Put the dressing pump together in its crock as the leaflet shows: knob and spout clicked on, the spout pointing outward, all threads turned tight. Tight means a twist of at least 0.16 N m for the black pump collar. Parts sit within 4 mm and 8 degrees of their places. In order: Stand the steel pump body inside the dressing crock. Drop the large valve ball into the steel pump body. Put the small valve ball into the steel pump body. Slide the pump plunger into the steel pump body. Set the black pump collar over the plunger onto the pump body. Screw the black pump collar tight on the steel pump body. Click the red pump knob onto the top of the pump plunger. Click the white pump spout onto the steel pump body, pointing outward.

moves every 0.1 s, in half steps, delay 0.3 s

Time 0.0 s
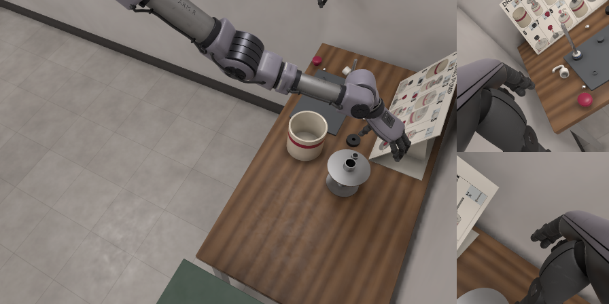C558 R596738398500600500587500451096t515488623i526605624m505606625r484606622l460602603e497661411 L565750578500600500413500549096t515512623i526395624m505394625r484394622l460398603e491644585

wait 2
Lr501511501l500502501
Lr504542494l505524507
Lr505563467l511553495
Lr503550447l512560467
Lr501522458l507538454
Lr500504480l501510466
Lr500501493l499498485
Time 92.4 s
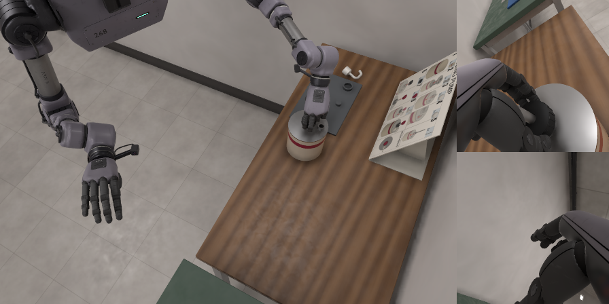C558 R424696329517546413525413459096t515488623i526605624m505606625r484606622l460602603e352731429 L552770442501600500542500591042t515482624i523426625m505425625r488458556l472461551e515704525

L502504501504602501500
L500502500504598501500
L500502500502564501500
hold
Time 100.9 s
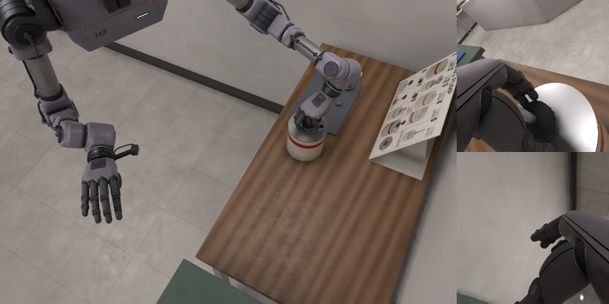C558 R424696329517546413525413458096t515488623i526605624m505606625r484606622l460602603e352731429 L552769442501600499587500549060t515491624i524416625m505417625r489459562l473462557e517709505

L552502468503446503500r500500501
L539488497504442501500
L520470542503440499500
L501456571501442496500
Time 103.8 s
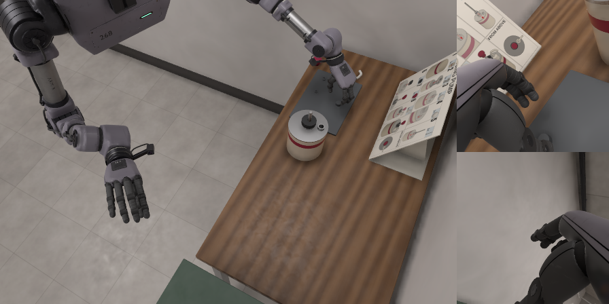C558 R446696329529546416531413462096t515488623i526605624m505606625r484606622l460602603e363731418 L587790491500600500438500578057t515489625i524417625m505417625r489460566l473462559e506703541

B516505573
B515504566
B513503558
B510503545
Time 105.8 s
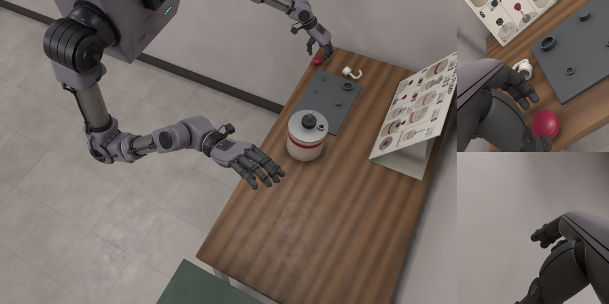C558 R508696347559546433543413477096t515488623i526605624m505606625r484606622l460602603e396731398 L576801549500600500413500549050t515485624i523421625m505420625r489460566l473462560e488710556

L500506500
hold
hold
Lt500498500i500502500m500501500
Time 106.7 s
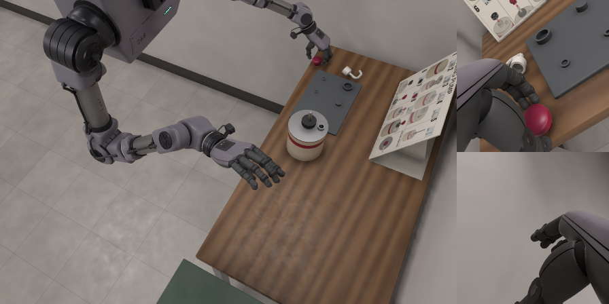C558 R508696347559546434543413477096t515488623i526605624m505606625r484606622l460602603e396731398 L577805550500600500413500549043t515482624i523424625m505424625r489460566l473462559e490711552

Lt500496500i500505500m500504500
Lt500501500i500499500m500502500
Lt501485497i499507498m500506498r500500498l500500499
Lt503469490i499514496m500513495r500500497l500500497
Lt504458483i498521494m500519492r500500497
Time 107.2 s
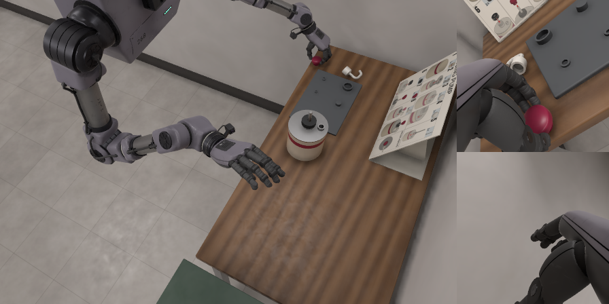C558 R508696347559546434543413477096t515488623i526605624m505606625r484606622l460602603e396731398 L577805550501600500413501549036t515480625i523429626m505428625r489460566l473462559e490711552

Lt504461484r500500497l500500498
L501496498t504461484i498522493m500520492r500500497l500500498
L499476491500502500500t505461484r500500497l500500498
L496454478500504500500r500500497l500500498
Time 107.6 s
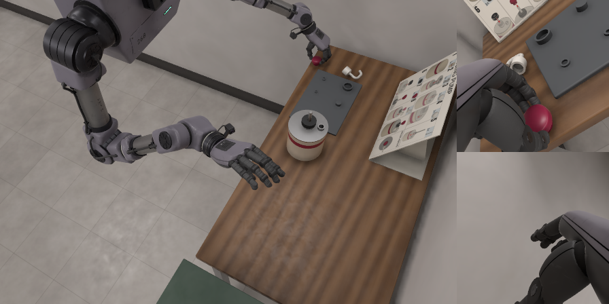C558 R508696347559546434543413477096t515488623i526605624m505606625r484606622l460602603e396731398 L576805550501600500413500549032t515476624i523429625m505429625r489460563l473462556e490711552

L490446453500510500500
L483450426499516502500r500499497l500499498
L482452411499518502500
L483450407500520500500
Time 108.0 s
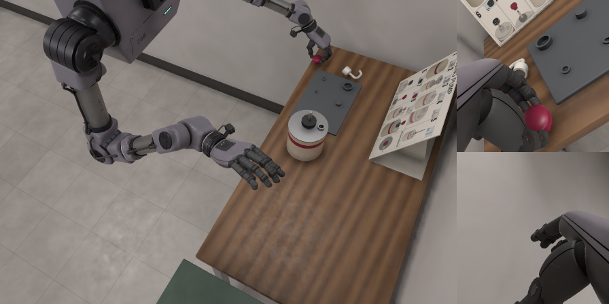C558 R508696347559546434543413477096t515488623i526605624m505606625r484606622l460602603e396731398 L576799546501600500414500551032t514476624i523430625m505429625r489460560l473462554e485709558

L482448409498520499500r500499499l500499498
L481450406497520501500
L481450406499520502500
L481450406500520500500r500499499l500499500
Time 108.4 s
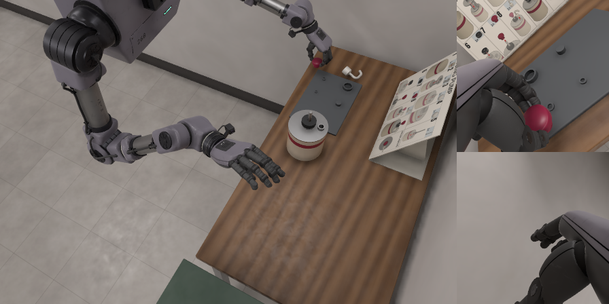C558 R508696347559546434543413477096t515488623i526605624m505606625r484606622l460602603e396731398 L572788528501600501421500562032t514476624i523430625m505429625r488459557l473461552e479710560

L481450408497520501500
L481448408497520501500
L483448407500520500500
L482448404500520500500
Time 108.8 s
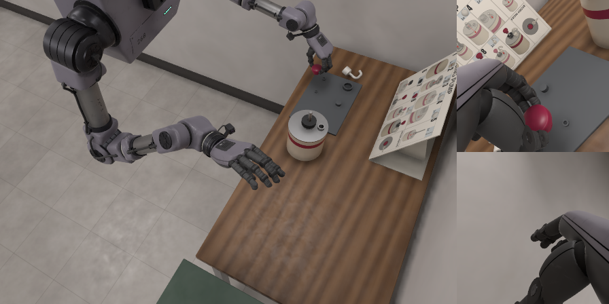C558 R508696347559546433543413477096t515488623i526605624m505606625r484606622l460602603e396731398 L568777508500600501431500572032t514476624i523430625m505429625r488457556l472460551e478714555

L481450406499520502500
L481448408499520502500
L482450409499520502500
L482448404499520502500
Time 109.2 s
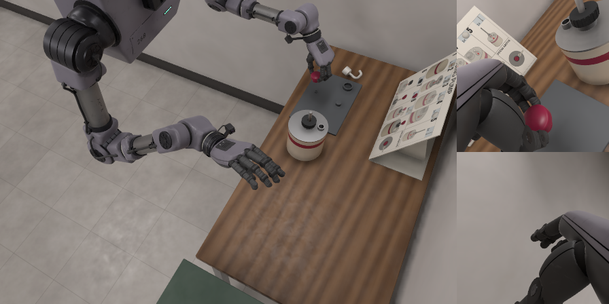C558 R508696347559546433543413477096t515488623i526605624m505606625r484606622l460602603e396731398 L563766488501600500443500582032t514476624i523430625m505429625r488457556l472460551e478721542

L483450407499520502500
L481446406500520500500
L481448406500520500500
L481450408499520502500
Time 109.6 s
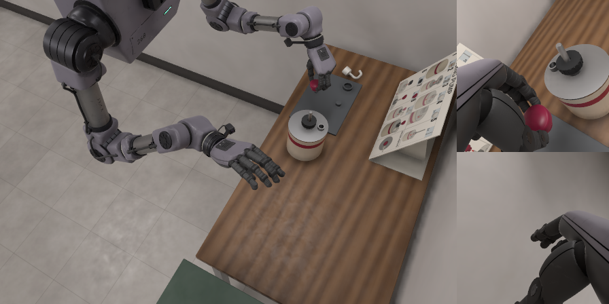C558 R508696347559546433543413477096t515488623i526605624m505606625r484606622l460602603e396731398 L559756469500600500455500589032t514476624i523430625m505429625r488457556l472460551e480728521

L486460424499516502500
L490468445500512500500
L493482469
Lt506461483
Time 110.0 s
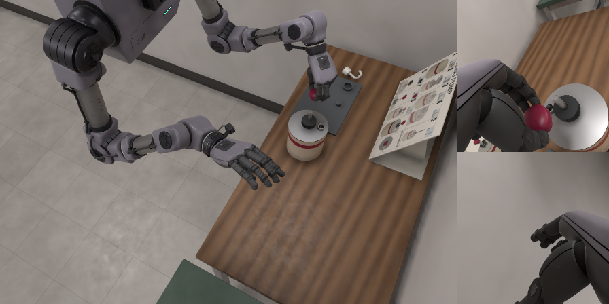C558 R508696347558546433543413477096t515488623i526605624m505606625r484606622l460602603e396731398 L555745450500600500468500595032t514476624i523430625m505429625r488457556l472460551e481728497

hold
hold
L497514497
L494526494500502500500
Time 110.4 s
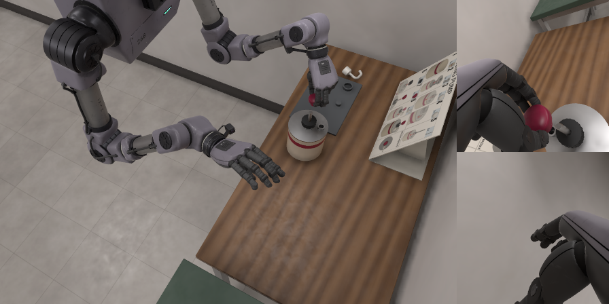C558 R508696347559546434543413477096t515488623i526605624m505606625r484606622l460602603e396731398 L554742444500600500472500596032t515476624i523430625m505429625r488457556l472460551e481727491

L492532493
L494530494
L497528497
L498522499
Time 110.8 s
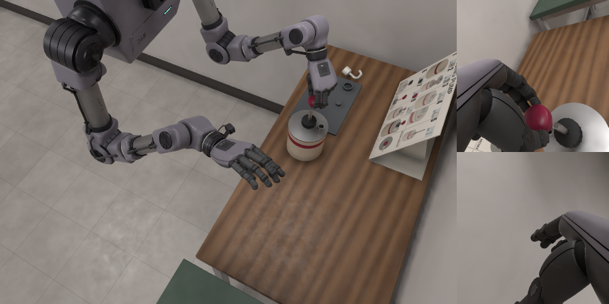C558 R508696347559546434543413477096t515488623i526605624m505606625r484606622l460602603e396731398 L553745443500600500473500596032t515476624i523429625m505429625r488457556l472460551e479728491

L500512500
hold
hold
L501502498
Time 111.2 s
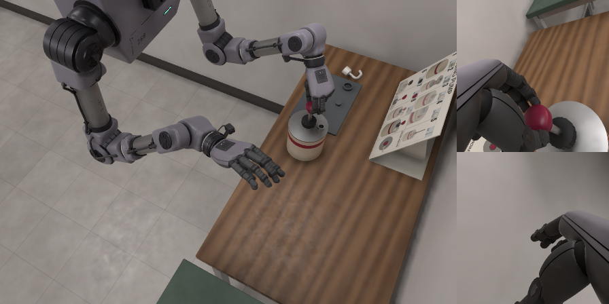C558 R508696347559546434543413477096t515488623i526605624m505606625r484606622l460602603e396731398 L552750443500600500473500596032t515476624i523429625m505429625r488457556l472460551e477728491

L501504498
L501506498
L500508500
hold
L500502500
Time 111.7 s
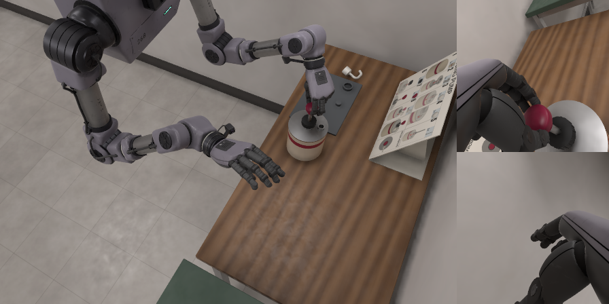C558 R508696347559546434543413477096t515488623i526605624m505606625r484606622l460602603e396731398 L552751442500600500473500596032t515476624i523429625m505429625r488457556l472460551e477728491

hold
hold
L500502500
L500506500
L500510500
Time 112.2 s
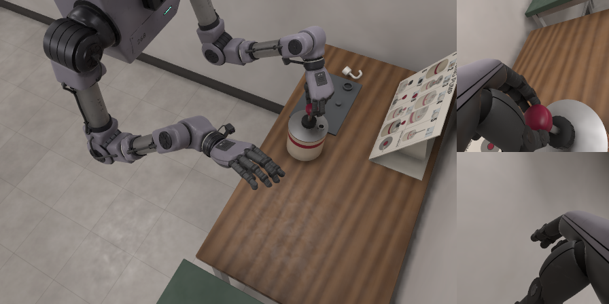C558 R508696347559546434543413477096t515488623i526605624m505606625r484606622l460602603e396731398 L552752442500600500473500596032t515476624i523429625m505429625r488457556l472460551e477728491

L500510500
L500510500
L500508500
L500512500
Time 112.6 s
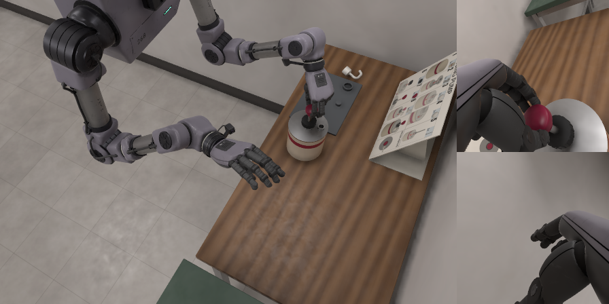C558 R508696347559546434543413477096t515488623i526605624m505606625r484606622l460602603e396731398 L552754442500600500473500596032t515476624i523429625m505429625r488457556l472460551e476728491

L500516500
L497518501
L500500500500500500500
hold
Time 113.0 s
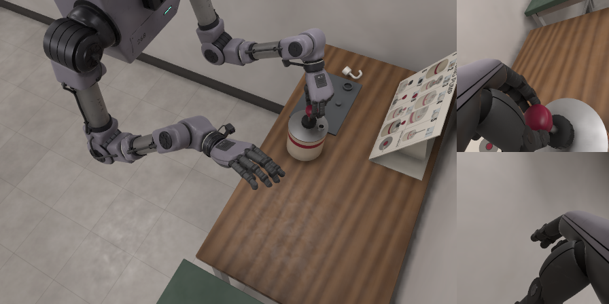C558 R508696347559546434543413477096t515488623i526605624m505606625r484606622l460602603e396731398 L553754442500600500473500596032t516477624i523430625m505430624r488457556l472460551e476728491

hold
hold
hold
hold
Lt503462485i498520494m500518493
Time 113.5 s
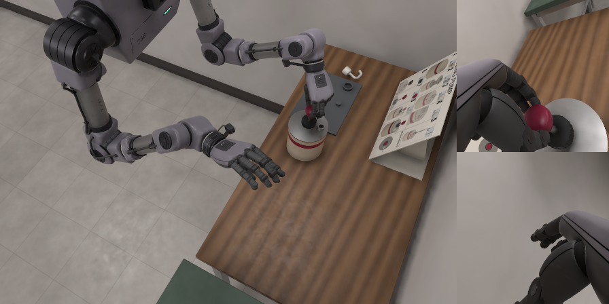C558 R508696347559546434543413477096t515488623i526605624m505606625r484606622l460602603e396731398 L553754442500600500473500596032t516477624i523430625m505430625r488457556l472460551e476728491

L500500500t501481495i499510498m500509497
Lt501500500i500500501m500501500
L500500500t500501500i500499500m500499500
hold
Lt500499500i500499500m500499500
Lt500500499i500499500m500499500
Lt500505500i501495500m500495500r500500501l500500501
Lt500509500i501490500m500490500r500501505l500501504
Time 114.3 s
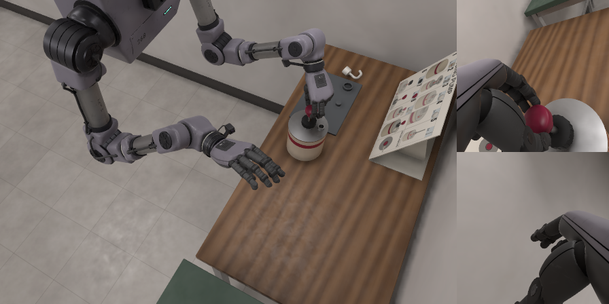C558 R508696347559546434543413477096t515488623i526605624m505606625r484606622l460602603e396731398 L553754442500600500473500596038t516480624i523427625m505428625r488457556l472460551e476728491

Lt499507500i501492500m500492500l501502505
Lt499503500i500497500m500497500r500501505l501502506
L501496503501498503500i500501500r500501505
L502480513502490501500
L508466528504480499500r500501503l500500501
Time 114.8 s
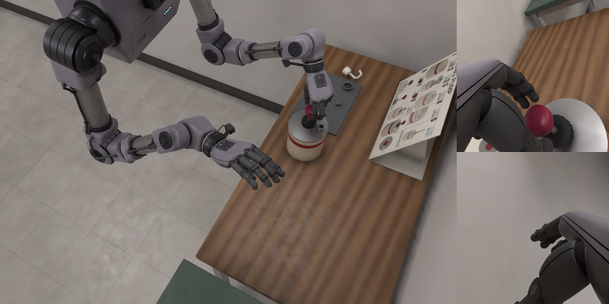C558 R508696347559546434543413477096t515488623i526605624m505606625r484606622l460602603e396731398 L553754442500600500473500596054t515487624i524419625m505419625r488458561l473462556e476728491

L514474550507464498500t500499500r500501502l500500501
L518492569511452497500
L519510575511446497500
L519522573511444497500
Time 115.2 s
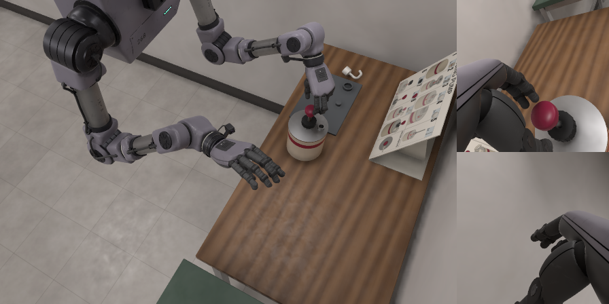C558 R508696347559546434543413477096t515488623i526605624m505606625r484606622l460602603e396731398 L554749448500600503459498591052t515487624i523420625m505420625r489460565l473462559e476729494

L520534571511442497500
L518544564513444498500
L516552562513444498500
L516554562513444498500
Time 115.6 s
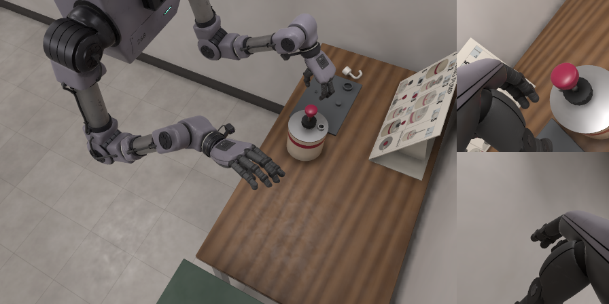C558 R508696347559546434543413477096t515488623i526605624m505606625r484606622l460602603e396731398 L559753464499599510426492567052t515486624i523420625m505420625r489460566l473462559e471730501

L516554562514444496500
L516554562514446496500
L516556562511444497500
L516556562511444497500
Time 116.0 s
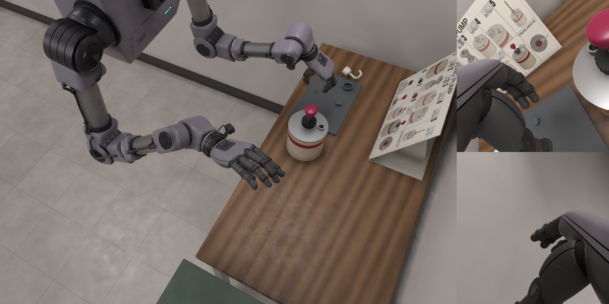C558 R508696347559546434543413477096t515488623i526605624m505606625r484606622l460602603e396731398 L562764477494598518405489530052t515486624i523420625m505420625r489460566l473462559e468731503

L518556562514444496500
L518556562514444496500
L518556562513444498500
L518554562513444498500
